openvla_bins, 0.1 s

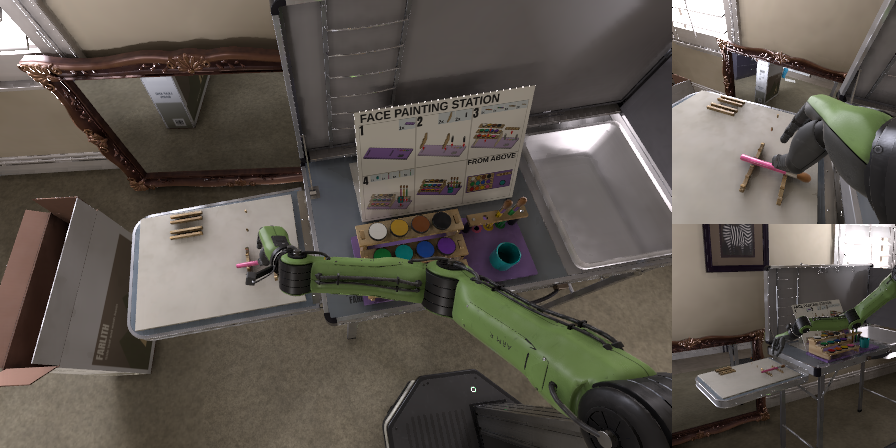R -185 70 892, -41 37 83, -15 -93 34, 12, tips 15 28 125, 15 66 126, 7 43 74, -10 40 66. Base. Camera 1691, -2 -41 -91

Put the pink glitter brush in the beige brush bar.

129 130 136 126 130 127 32 128 128 128 128 128 128 128 128 128 128 128 128 128 128 128
